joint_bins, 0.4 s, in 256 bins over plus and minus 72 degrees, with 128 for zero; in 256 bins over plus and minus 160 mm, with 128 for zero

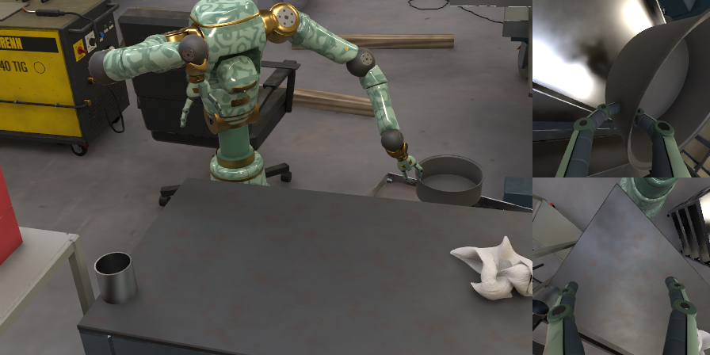R joints 115 60 -92 105 -75 103 136, 370 -231 1138, 0 0 -100, 0 100 0, 83, tips 0 -50 96, 0 49 97. L joints 39 56 -93 58 -142 34 113, 307 472 686, 18 43 -88, 35 81 47, 0, tips 0 6 96, 0 -4 96. Torso joints 424. Camera 1826 -772 1898, -77 37 -52, 47 88 -7

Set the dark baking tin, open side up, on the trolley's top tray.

124 129 136 129 127 132 130 255 128 128 128 128 128 128 122 129 141 130 125 131 124 0 128 128 128 128 128 128 97
